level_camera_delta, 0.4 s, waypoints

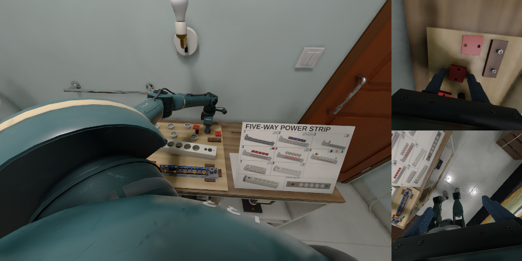R 381 164 4, 0 100 0, 68 0 -73, 110. L 76 568 591, 0 100 -1, -19 -1 -98, 52. Base. Head 47 45. Camera 601, 0 70 71, 100 0 0

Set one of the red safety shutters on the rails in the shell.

R500500500 L500509500500500500500 B500500500
